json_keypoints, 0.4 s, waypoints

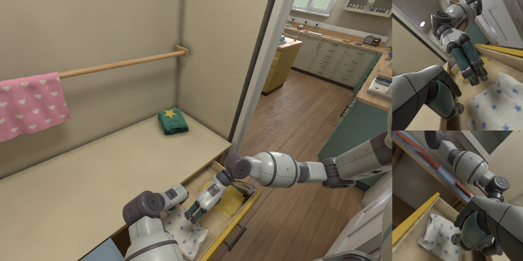R 417 60 802, 19 25 -95, 6 96 26, 21, tips 21 38 154, 30 79 154, 6 79 154. L 512 79 795, 19 -25 -95, 4 97 -24, 19, tips 21 -39 154, 30 -78 155, 6 -78 154. Base. Camera 226 414 1526, 46 -64 -61, -75 -65 12
{"right": {"points": [393.8, 30.3, 916.4, 415.8, 40.5, 797.1, 418.4, 79.5, 807.8], "thumb": [21.2, 37.6, 153.5], "index": [29.7, 78.6, 154.4], "middle": [6.2, 78.5, 154.1]}, "left": {"points": [489.4, 108.7, 909.5, 513.1, 98.1, 790.7, 511.6, 60.2, 800.2], "thumb": [20.9, -38.5, 153.6], "index": [29.8, -78.2, 154.9], "middle": [5.7, -77.8, 154.3]}, "base": [0.0, 0.0, 0.000]}

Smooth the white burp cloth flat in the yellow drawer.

{"right": {"points": [400.9, 17.3, 892.1, 436.9, 40.2, 778.1, 438.8, 77.5, 793.4], "thumb": [21.4, 37.6, 153.6], "index": [29.6, 78.6, 154.4], "middle": [6.3, 78.6, 154.1]}, "left": {"points": [490.2, 119.3, 887.1, 521.4, 97.8, 771.5, 519.7, 61.0, 784.5], "thumb": [21.1, -38.4, 153.7], "index": [29.8, -78.4, 154.9], "middle": [5.7, -77.6, 155.1]}, "base": [0.0, 0.1, 0.000]}
